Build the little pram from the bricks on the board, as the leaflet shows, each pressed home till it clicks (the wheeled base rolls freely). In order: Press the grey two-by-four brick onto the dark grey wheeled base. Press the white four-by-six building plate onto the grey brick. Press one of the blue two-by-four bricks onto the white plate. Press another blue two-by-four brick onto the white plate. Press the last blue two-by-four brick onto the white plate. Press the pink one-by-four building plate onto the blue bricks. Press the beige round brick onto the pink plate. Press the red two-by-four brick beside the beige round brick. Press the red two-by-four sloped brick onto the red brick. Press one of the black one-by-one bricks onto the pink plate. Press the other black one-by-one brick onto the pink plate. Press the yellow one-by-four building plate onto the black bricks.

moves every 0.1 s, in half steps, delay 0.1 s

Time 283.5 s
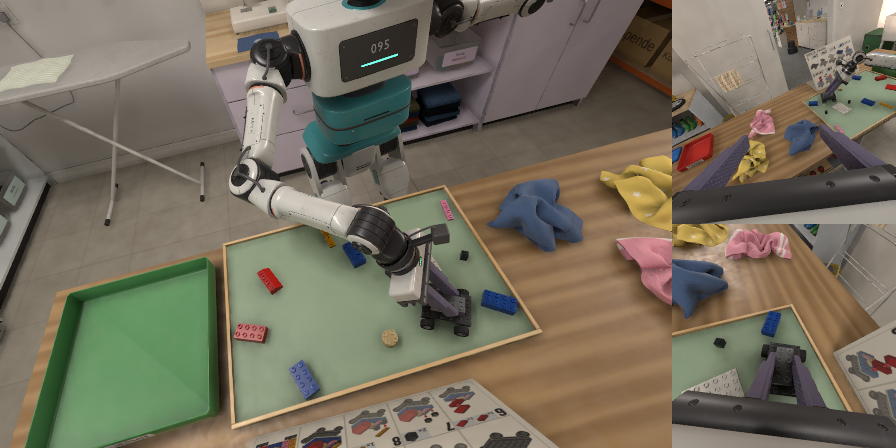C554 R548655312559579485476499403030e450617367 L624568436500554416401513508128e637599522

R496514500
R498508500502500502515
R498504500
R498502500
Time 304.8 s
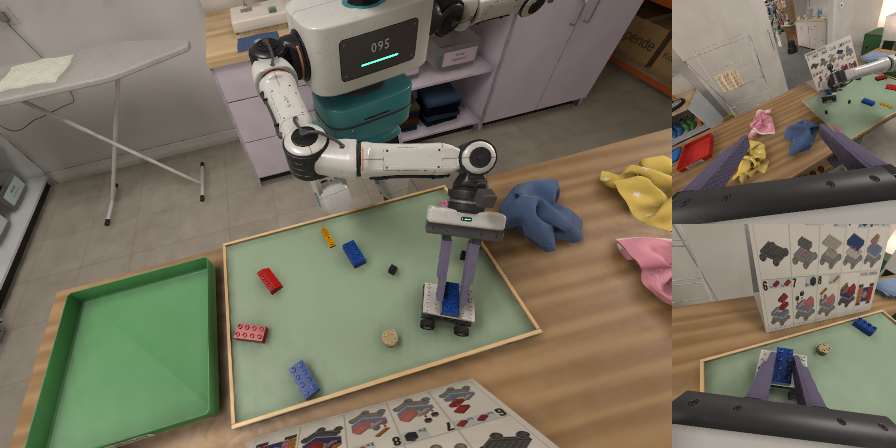C554 R545648311484571431403501523030e481599367 L624568435500555416401513508128e637599522

hold
hold
hold
hold
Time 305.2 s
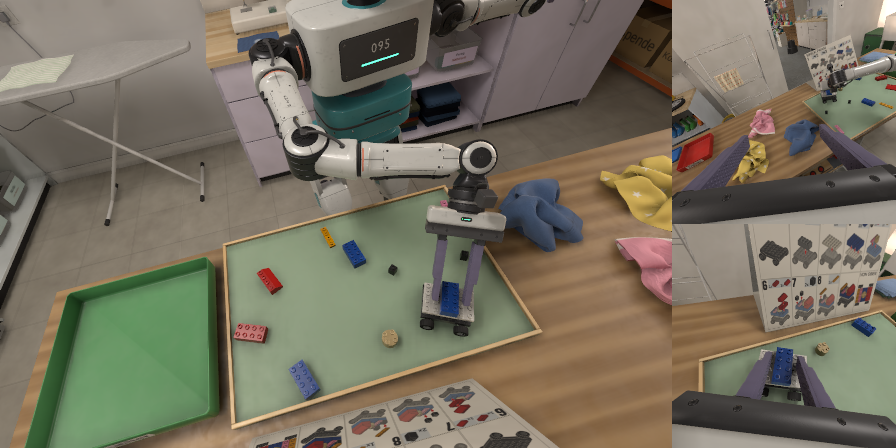C554 R545648311484571431403500523045e482599367 L625568435500555416401513508128e637599522

hold
R500480504500500500536
R498462508500496500500
R492464510500486500500
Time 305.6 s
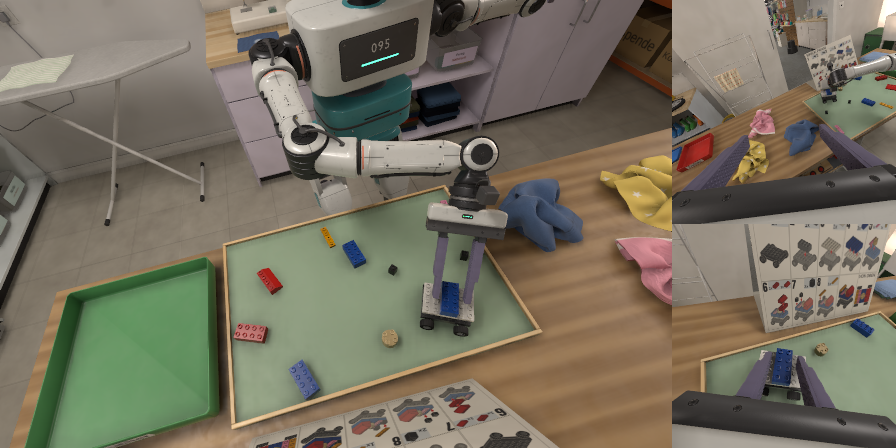C554 R545645311484571431402500522045e482598367 L625568435500555416401513508128e637599522

R484478510500476500500
R478488513500468500500
R475492517500464500500
R475494519500462500500
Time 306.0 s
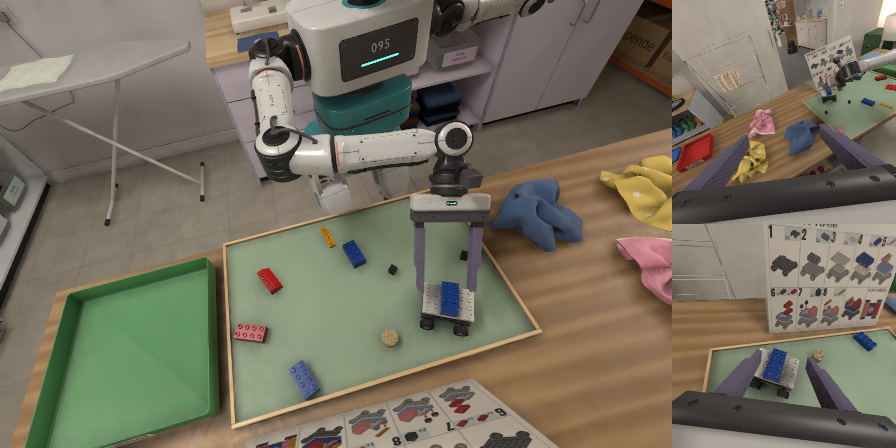C554 R542640314498571429400500502081e470595364 L625568435500555416401513508128e636599522

R475498519502462500500
R475500517502462500500
R475500517500462500500
R475502519500462500500e416496513
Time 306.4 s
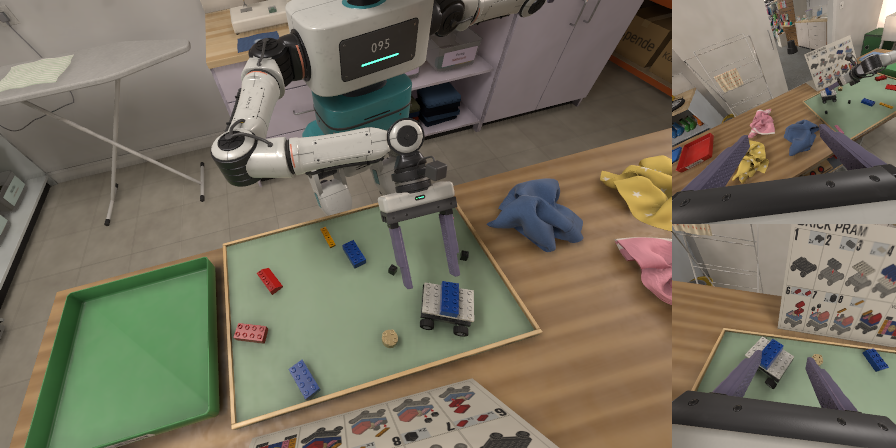C554 R536640318519571432404500473081e450595363 L625568435500555416401513508128e636599522

R477502521502462500500e420492516
R477502521502462500500
R475504519500462500500
R473504519500462500500
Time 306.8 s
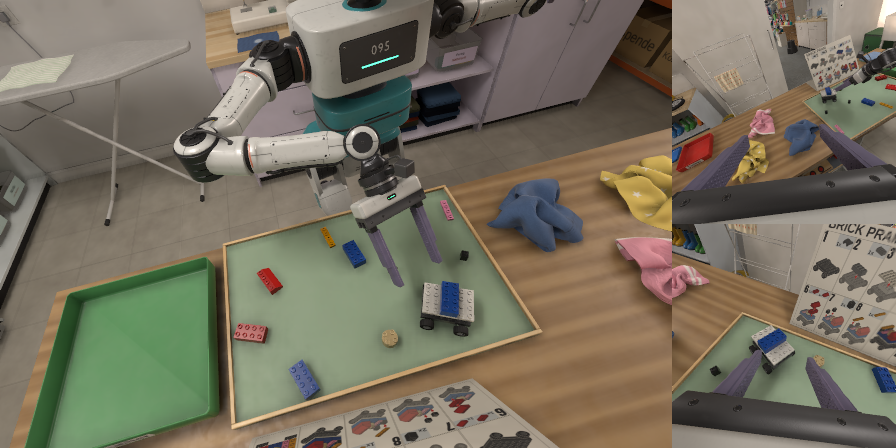C554 R530640323538571441416500446081e432595366 L625568435500555416401513508128e637599522

R473504521500462500500
R473504523500462500500
R473506523502462500500
R473508523502462502500
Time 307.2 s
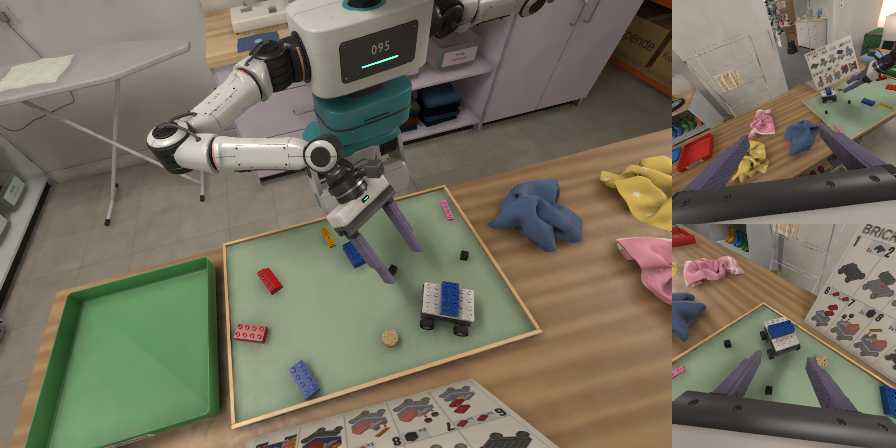C554 R524641327554571454435500424081e416595374 L625568435500555416401513508128e637599522

R473508521500462502500
R473508523500460500500
R471506523500460500500
R471508523500462500500
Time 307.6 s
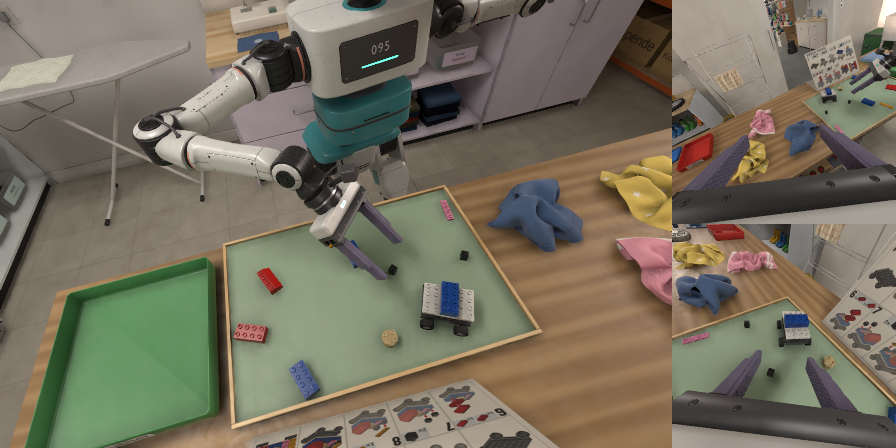C554 R518642332564571472460500408081e406595381 L625568435500555416401513508128e637599522

R471510525500462500500
R471510525500460500500
R471510525500460500500e494498506
R471510527500460500500
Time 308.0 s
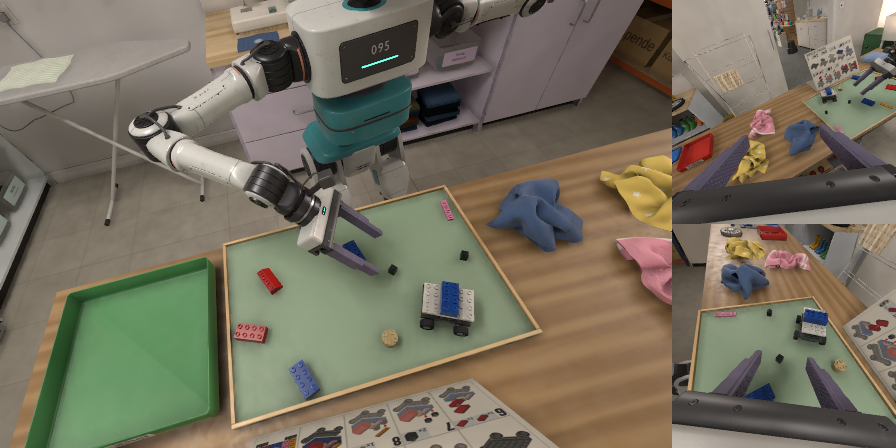C554 R511644338570571491488500401081e402596385 L624568435500555416401513508128e637599522

R469512527500460500500
R469516527500460500500
R469516525500460500500
R469518525500462500500
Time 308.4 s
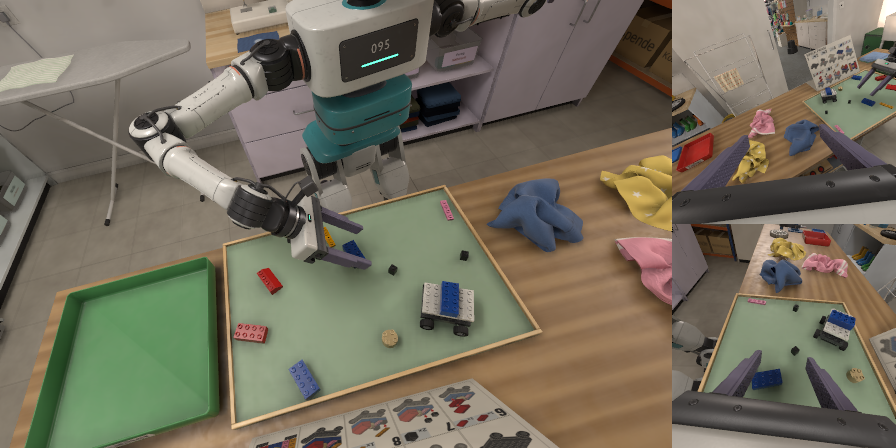C554 R505647343570571513518500402081e402597385 L625568435500555416401513508128e637599522

R473522525500464500500
R481526521500470502500
R488526514500480502500
R494518508500490500500
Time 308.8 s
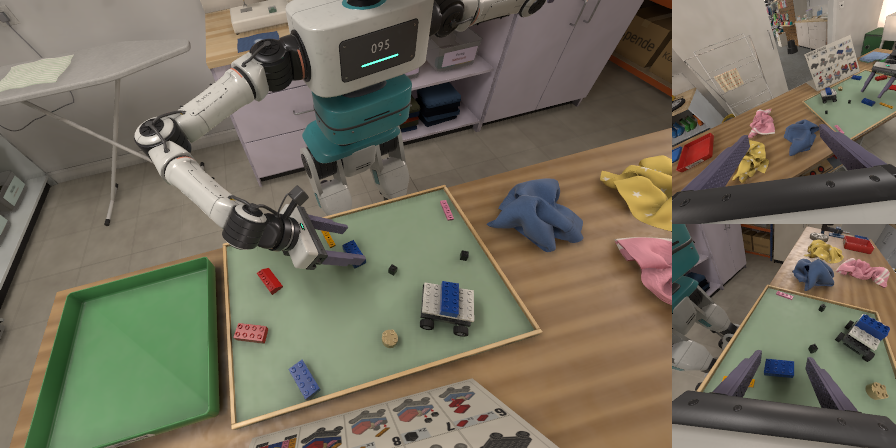C554 R499652348564571529541500409081e404599383 L625568435500555416401513508128e637599522

hold
hold
hold
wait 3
R504514502
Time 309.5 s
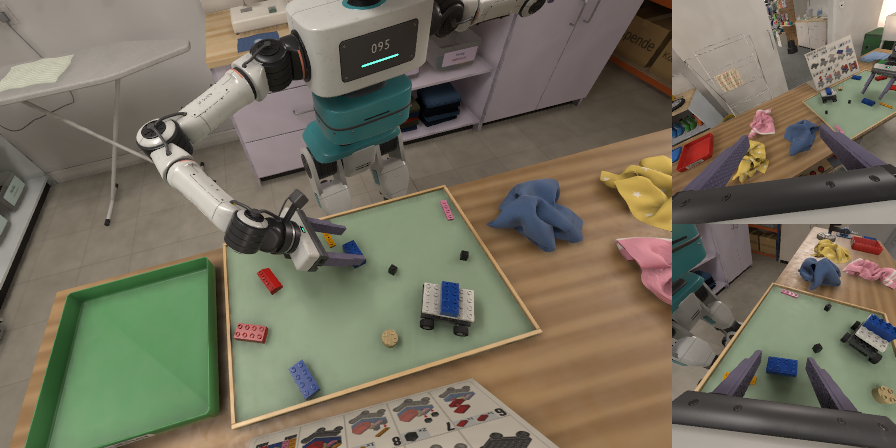C554 R499654349564570531544500410081e405599382 L625568435500555416401513508128e637599522

R508528504500500502500
R508532504
R508528504
R508526504
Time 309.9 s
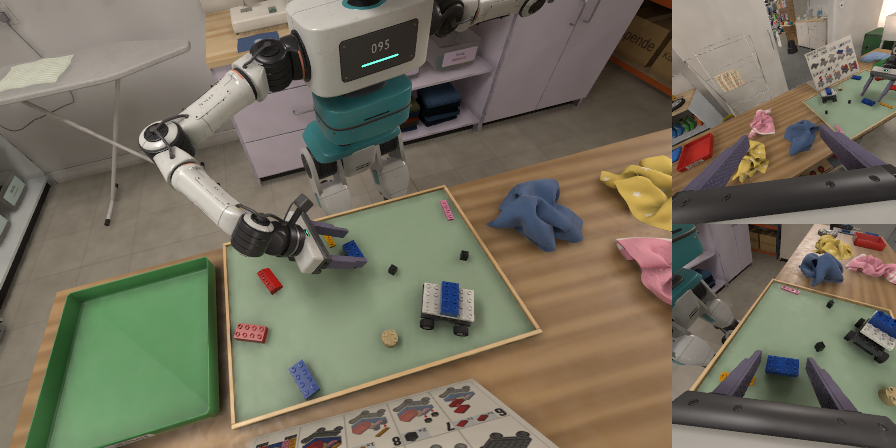C554 R500658349563571531544501410081e406601382 L625568435500555416401513508128e637599522

R506522504498500500460
R502514502498500500460
R500506500500500500460
R500502498500500500460
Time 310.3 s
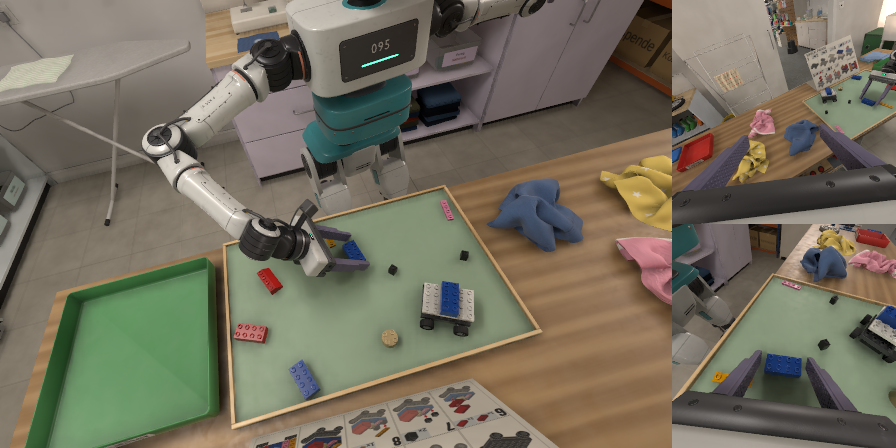C554 R501663350563571531544500410077e406602382 L625568435500555416401513508128e637599522

R502502500500500500490
R502502500500500500490
R500502500500500500490
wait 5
R502478500
R506452496500502500500
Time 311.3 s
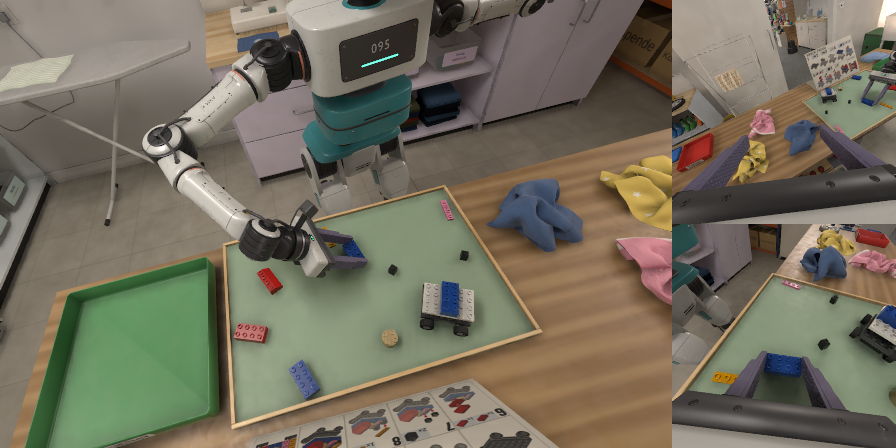C554 R501663350563571531544500410062e406602382 L625568435500555416401513508128e637599522

R519432481500510500500
R537428465500520500500e514478486
R556434448500528500500e525480477
R566448438500532500500e533484473
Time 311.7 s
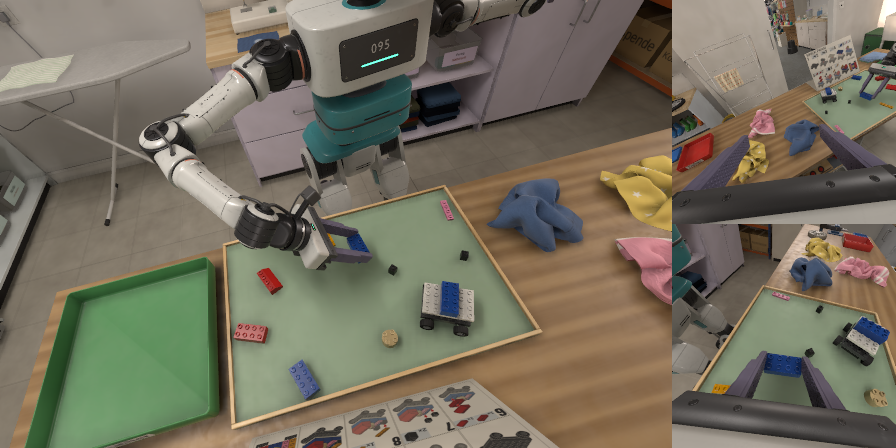C554 R506650346565571526537500407062e407599380 L624568435500555416401513508128e637599522

R570462436500536498500e535484473
R570472434500536498500e537488475
R568478432498536500500
R568484434498536500500
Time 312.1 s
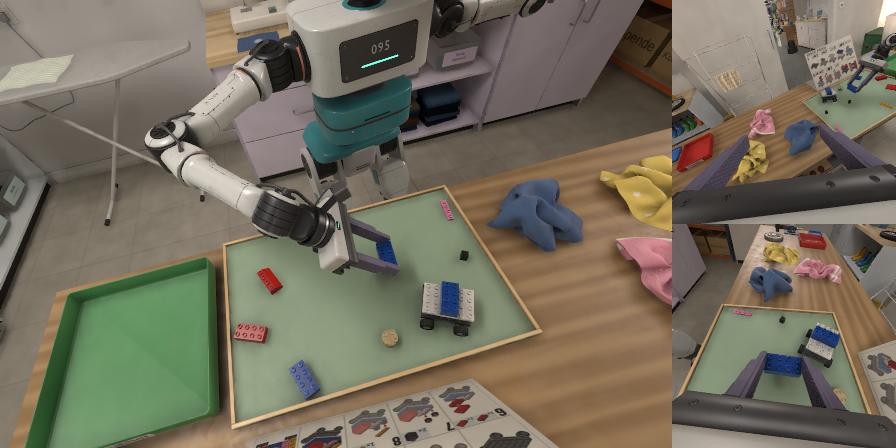C554 R521641332570571509512501401062e416595374 L625568435500555416401513508128e637599522

R566492436498536498500
R560500440500534498500
R545508453500526500500
R529514469498518500500
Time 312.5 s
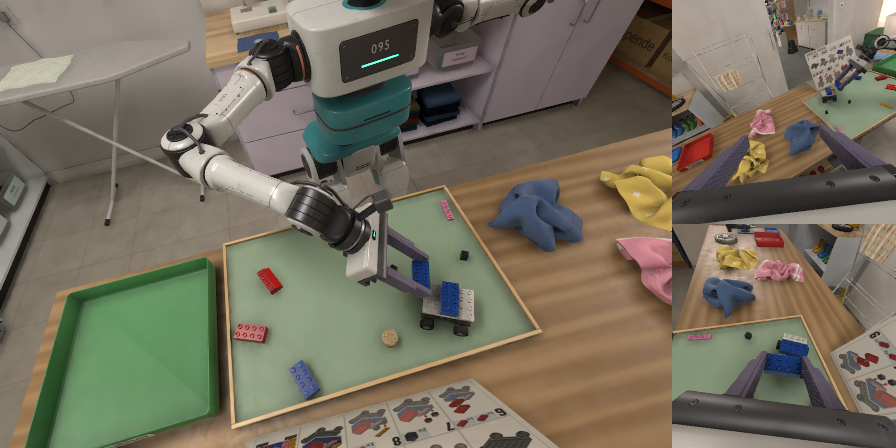C554 R535639318570571490486501401062e427594368 L625568435500555416401513508128e637599522

R514510486
R504504496
hold
hold
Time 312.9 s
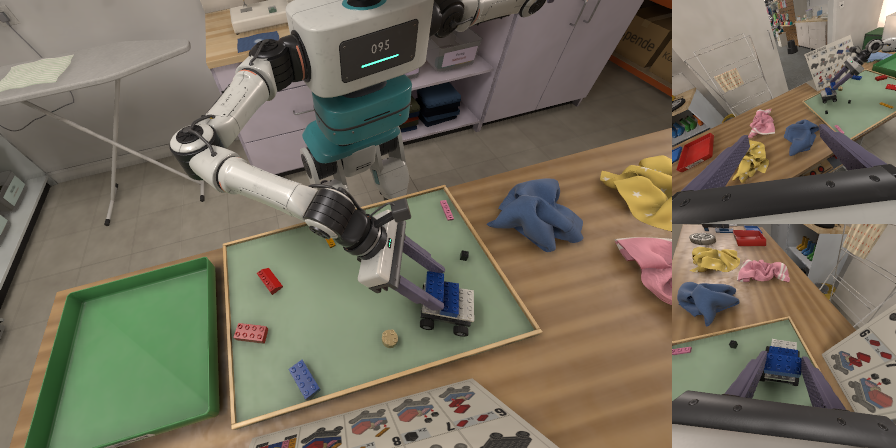C554 R539640314569571484478500403062e431593367 L624568435500555416401513508128e637599522

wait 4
R498500502
hold
R500500500
hold
hold
hold
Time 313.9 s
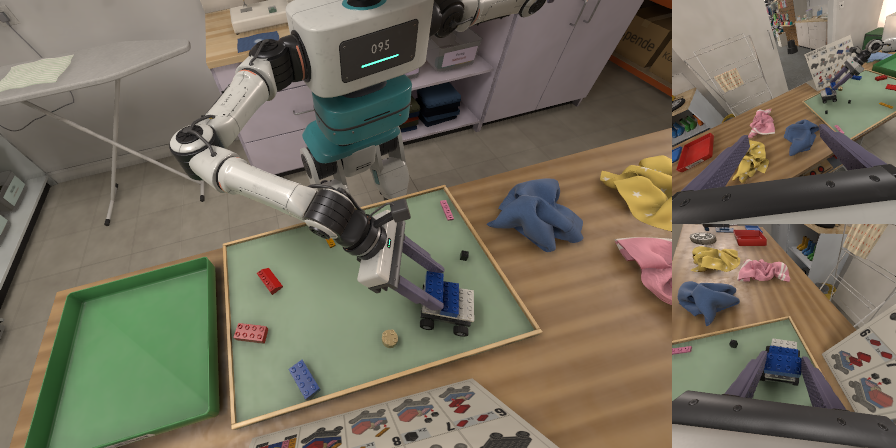C554 R539640314569571484478500402062e431594367 L625568435500555416401513508128e637599522

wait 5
R500512502500502500500
R500522502
R500526500
R500524500
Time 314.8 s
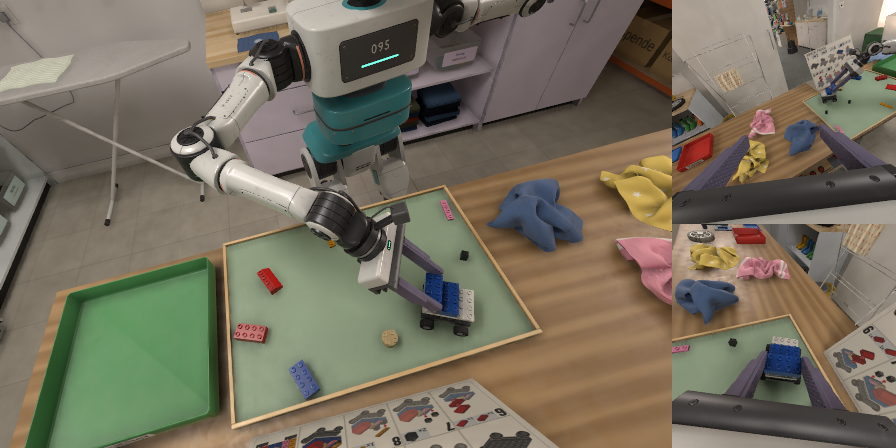C554 R539644314569571484477500403062e430594367 L625568435500555416401513508128e637599522

R502518500
R504512500
R502508498
R500506500
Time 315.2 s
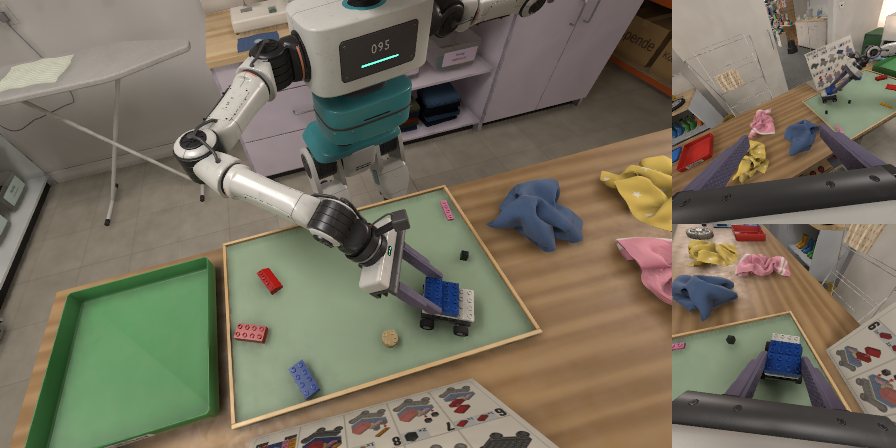C554 R540647314569571484477500403062e431596367 L625568435500555416401513508128e637599522

R500504500
R500504500
hold
hold
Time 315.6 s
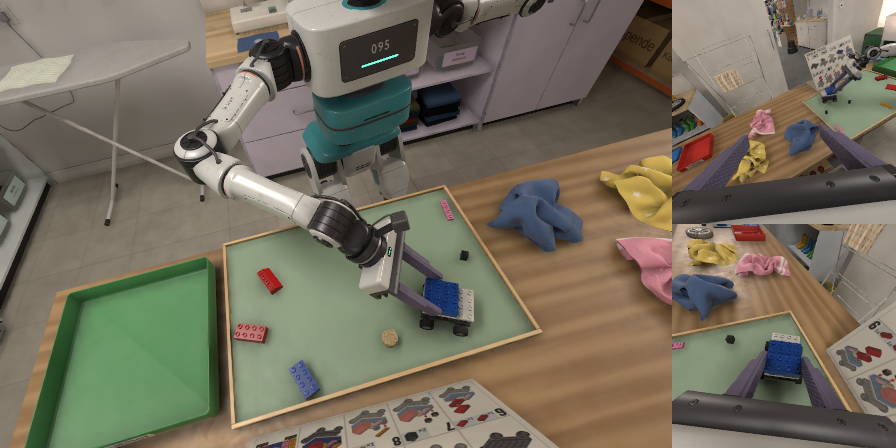C554 R540648314569571483477500403062e431597367 L625568435500555416401513508128e637599522

hold
R498514500502500504500
R498524500
R498532502502500506500
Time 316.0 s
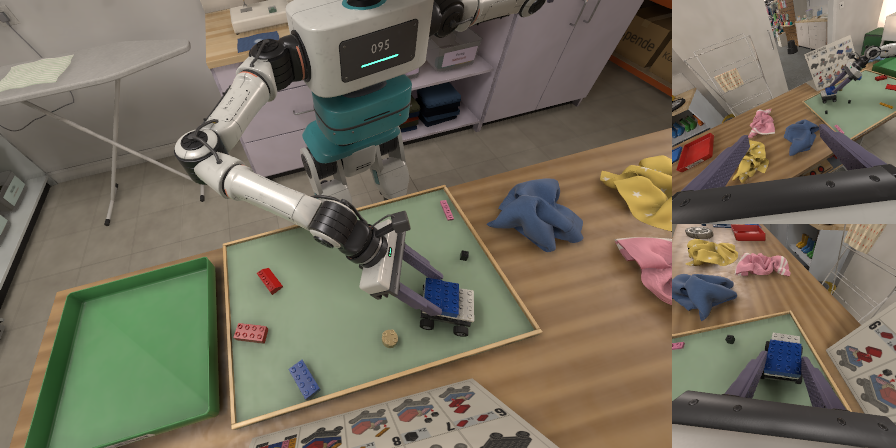C554 R540648314569571484477500403062e431597367 L624568436500555416401513508128e637599522

R496538502
R494544502504500508500
R494544502
R494542502
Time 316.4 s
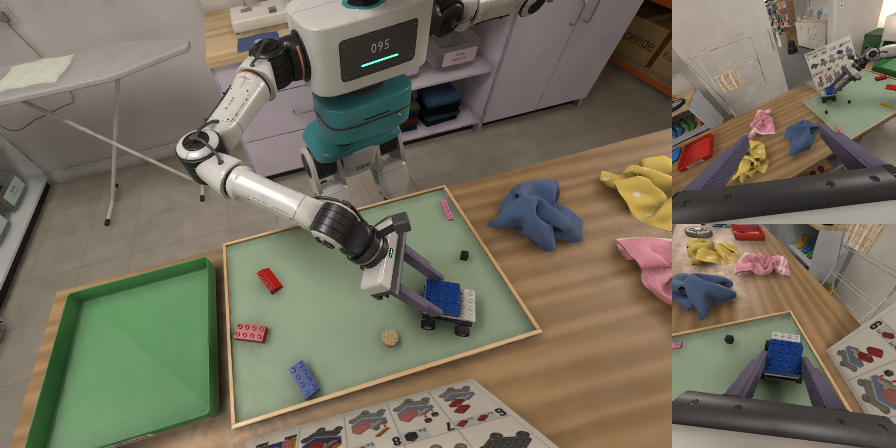C554 R540649314569571483477499403062e432597367 L624568436500554416401513508128e637599522

hold
R492542502
R492542502504500510500
hold
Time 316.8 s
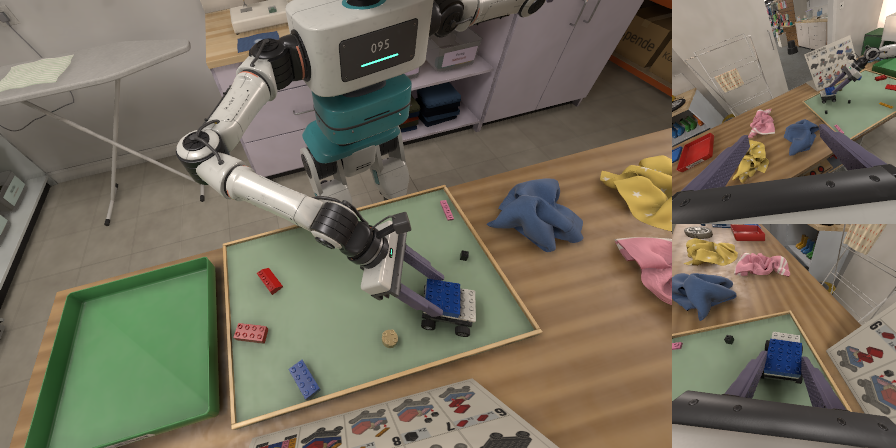C554 R540649314569571483477499403062e432597366 L624568436500554416401513508128e637599522

hold
hold
R492532502502500506500
R492522502502500504500
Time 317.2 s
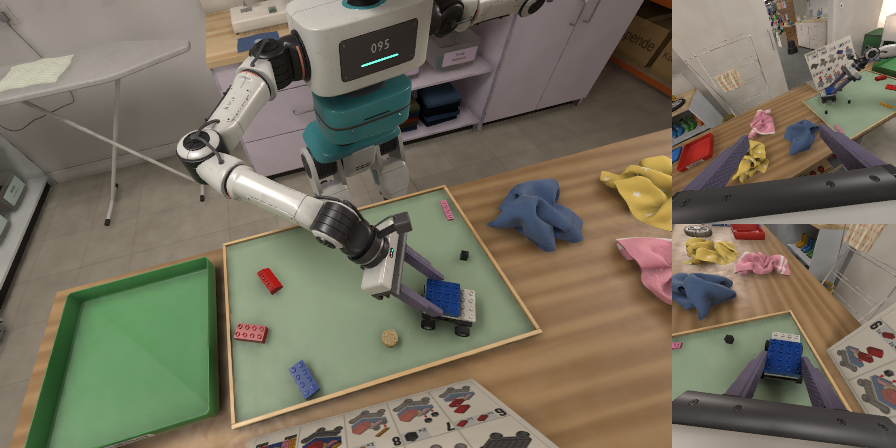C554 R540649314568571483477499403062e432597366 L624568436500554416401513508128e637599522

R496514502
R498508500502500502515
R500504500
R498502500
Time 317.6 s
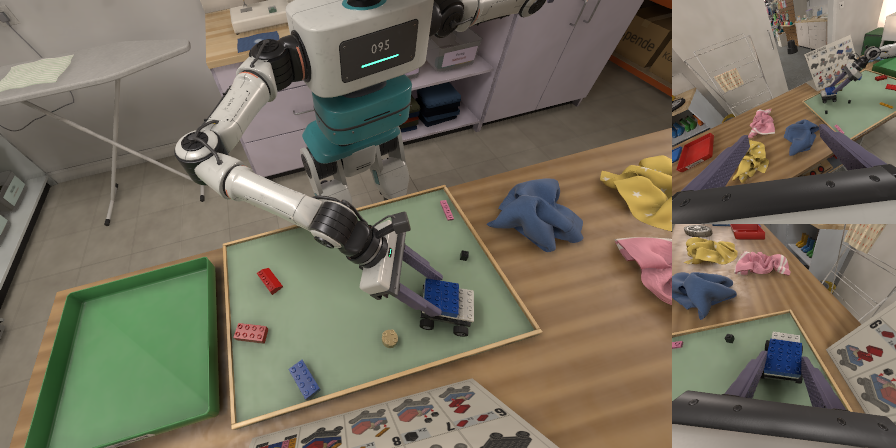C554 R540649314568571483477500403066e431597367 L625568435500555416401513508128e637599522

hold
R502496500
hold
R500500500
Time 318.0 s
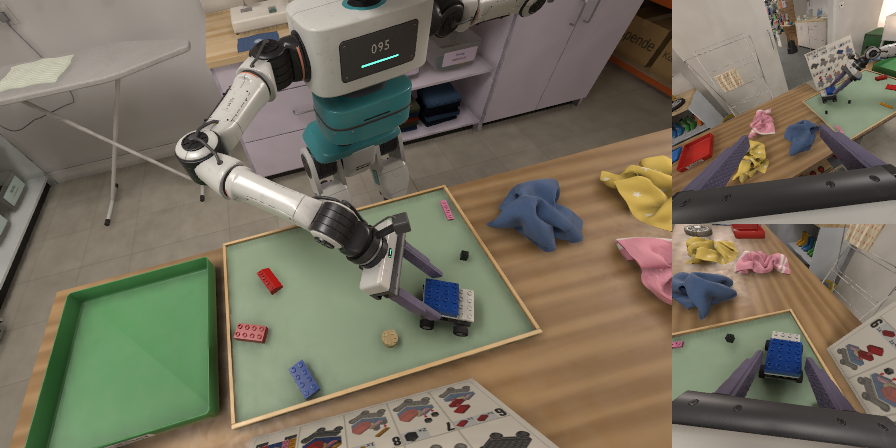C554 R540649314568572484477500403077e431597367 L625568435500555416401513508128e637599522

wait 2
R496482500500500500504
R492464500500504500500e490476502
R484464494500514500500
R476476485500524500500
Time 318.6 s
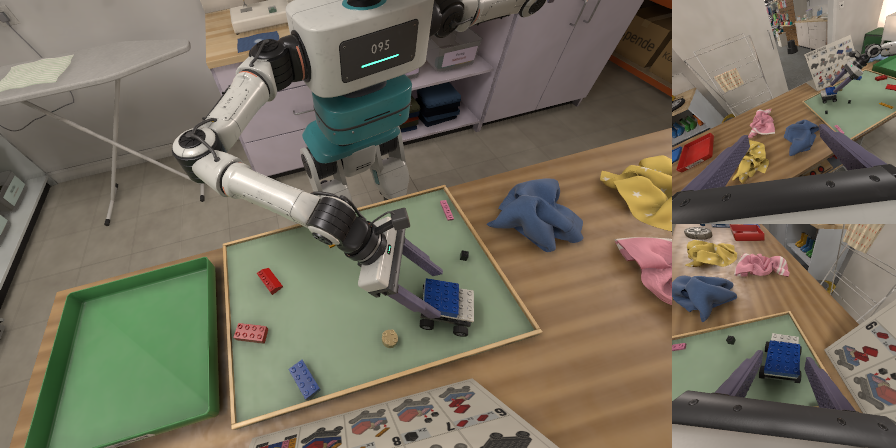C554 R539645314568571483476500403077e430594367 L625568435500555416401513508128e637599522

R471486479500530500500
R469490477500534500500
R467494479500536500500
R465494477500538500500
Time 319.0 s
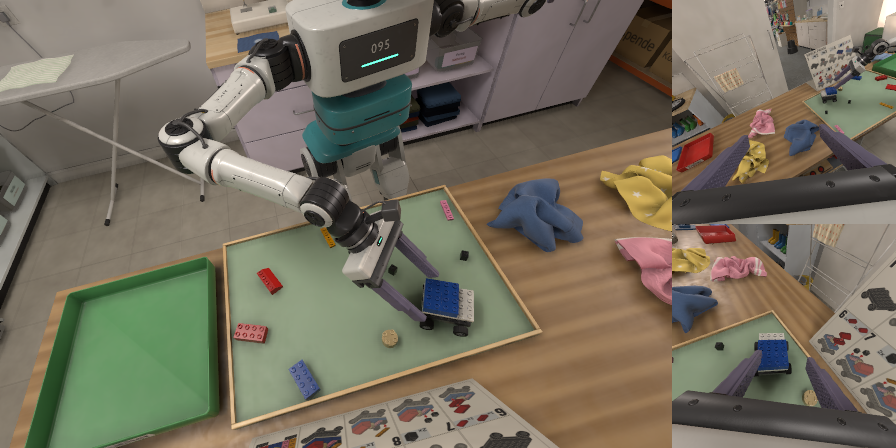C554 R533641310562572469455500411081e426590369 L625568435500555416401513508128e637599522

R465496477500538500500
R465500477500538500500
R465500477500538500500
R465500479500538500500
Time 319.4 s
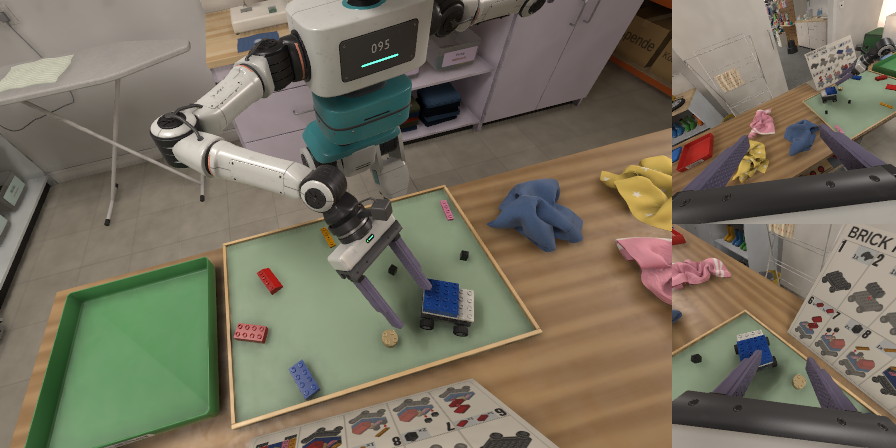C554 R525640305551571452432500427081e423588370 L625568435500555416401513508128e637599522

R465502479500538500500
R465502479500536500500
R465504479500536500500e510496496
R465504481500538500500e516492494
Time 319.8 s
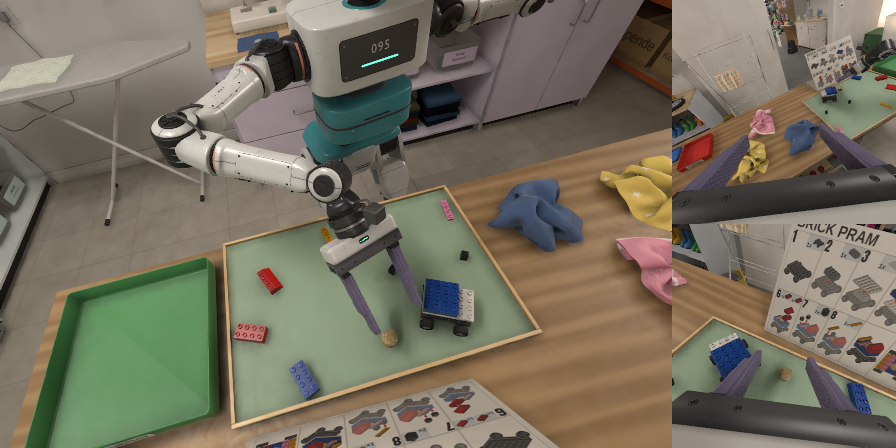C554 R517640300536571439414500449081e424588370 L625568435500555416401513508128e637599522

R465504481500538500500
R463502481500538500500
R463504481500536500500
R463506481500536500500
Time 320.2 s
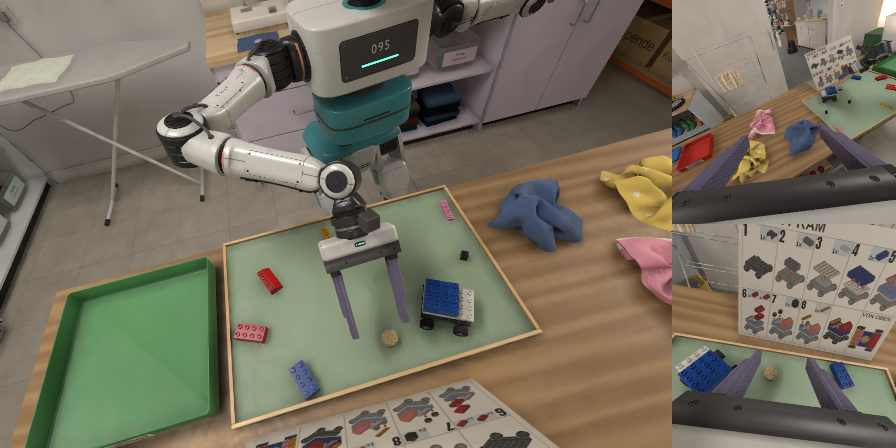C554 R509641296517571432403500476081e428587368 L625568435500555416401513508128e637599522

R463506481500538500500
R464506485500538500500
R464506485500536500500
R463506483500536500500
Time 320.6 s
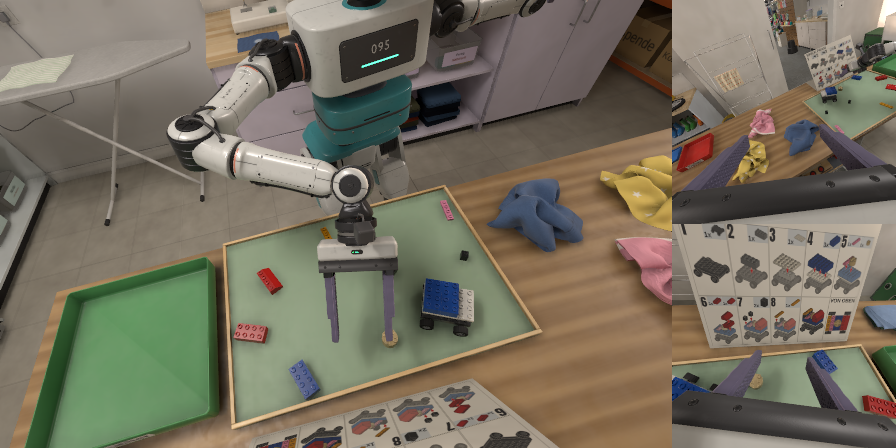C554 R501642292498571430400500504081e433588366 L625568435500555416401513508128e637599522

R463506483500536500500
R464508485500538500500e532496493
R464510487500538502500
R464508485500536502500
